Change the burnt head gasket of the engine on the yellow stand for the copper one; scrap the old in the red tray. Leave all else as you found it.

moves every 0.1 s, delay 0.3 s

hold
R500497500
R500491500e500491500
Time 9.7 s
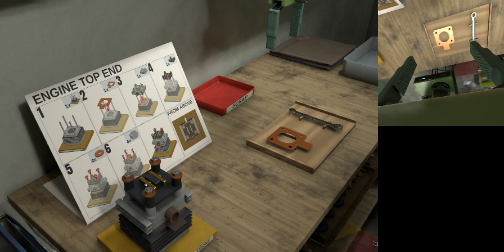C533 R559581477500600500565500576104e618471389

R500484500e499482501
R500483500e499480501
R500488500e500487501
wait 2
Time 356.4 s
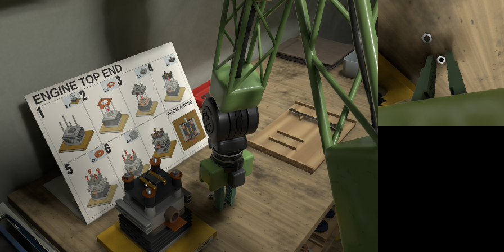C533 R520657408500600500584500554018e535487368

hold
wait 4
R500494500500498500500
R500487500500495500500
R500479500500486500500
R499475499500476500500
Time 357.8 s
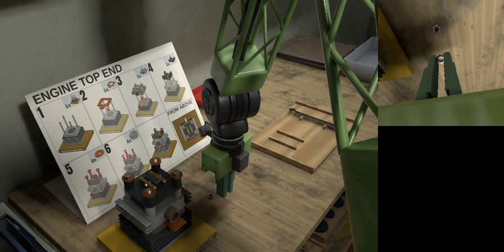C533 R519645407500600500561500579012e539480357

R489466489500460500500
R486467487500460500500
R483469485500460500500
R481472482500460500500
R480475480499460500500
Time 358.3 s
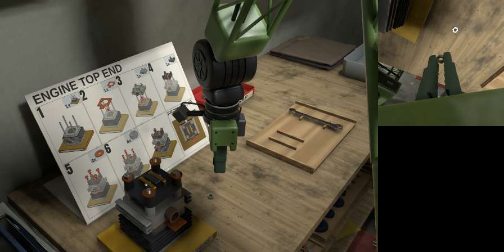C533 R515625403500600500489500599012e543471337

R477479478499460500500
R475484477500460500500
R474487475500460500500
R473491474499461500500
R472496474499461501500
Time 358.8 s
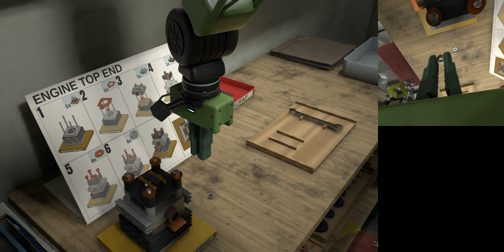C533 R505610393500600500423500564012e545467321

R473500475500461501500
R476505477500463501500
R479509480499468500500
R486510486499476500500
R493509493500485501500
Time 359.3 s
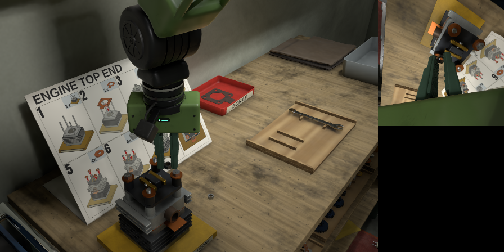C533 R490606379500600501400500494012e543465312

R497505498500493501500
hold
hold
hold
R500503500
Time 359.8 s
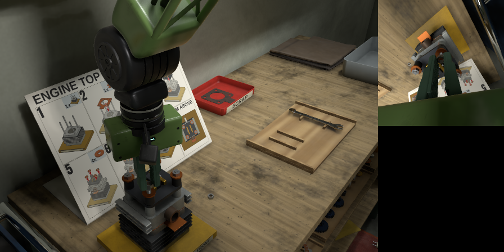C533 R483611373500600500410500456012e539466313

R500506500
R500507500
R500505500
R500503500
R500502499500502500500
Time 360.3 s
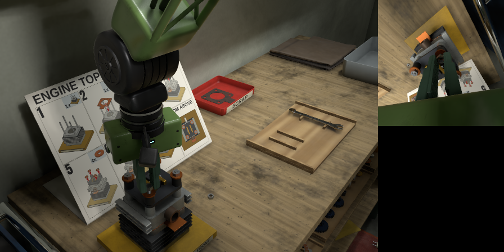C533 R483612373500600500410500456012e538466313

R500502499500517500500
R500502499500533500500
R500502500500539500500
R500502500500540500500
R500502499500541500500
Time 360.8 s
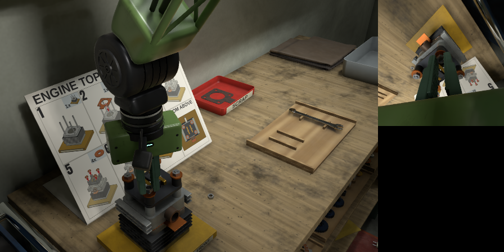C533 R483613373500600500404500472012e538466314

R500502499500541500500
R500502499500541500500
R500502499500541500500
R500502499500541500500
R500502500499541500500
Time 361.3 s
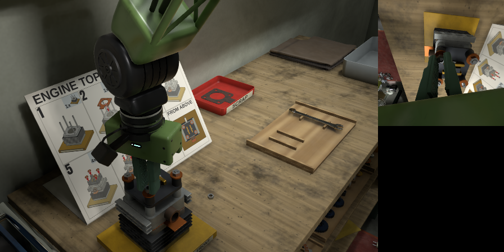C533 R483613373500600500411500546012e538466314

R500502500500541500500
R500502500500541500500
R499502500500541500500
R499502500500541500500
R499502500500541501500
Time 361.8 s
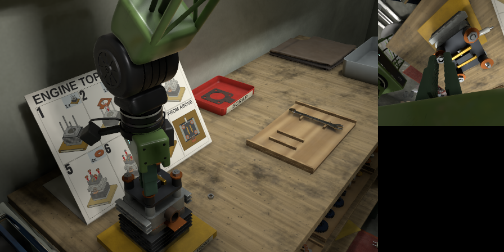C533 R483613373500600500468500595012e538466314

R500501500500541501500
R500501500500541500500
R500501500500541500500
R500501500500541500500
R500501500500541500500
